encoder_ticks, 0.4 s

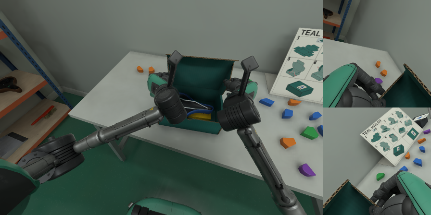R joints 20 18 -34 127 -31 -83 127, 540 -116 203, 84 37 -40, 37 -92 -8, 2, tips 16 40 124, 21 57 127, 3 56 126, -12 51 122, -27 49 109. L joints 38 26 -54 123 -26 -101 146, 533 93 199, 87 -28 -41, -26 -96 9, 3, tips 16 -38 125, 23 -57 128, 4 -54 125, -12 -47 121, -28 -49 109. Torso joints 242. Base. Head 13 43. Camera 133 19 510, 62 17 -77, 22 -97 -3
2277,2253,1660,3493,1701,1105,3498,2,16,40,124,21,57,127,3,56,126,-12,51,122,-27,49,109,2482,2339,1437,3447,1757,900,3713,3,16,-38,125,23,-57,128,4,-54,125,-12,-47,121,-28,-49,109,242,0,0,2048,2197,2538

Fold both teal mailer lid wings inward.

2140,2341,1664,3537,1671,1244,3626,0,15,52,120,20,45,122,4,49,123,-12,48,120,-27,49,109,2321,2323,1442,3467,1589,967,3778,0,16,-50,120,20,-43,123,4,-51,124,-12,-48,121,-28,-50,109,242,0,0,2048,2197,2538
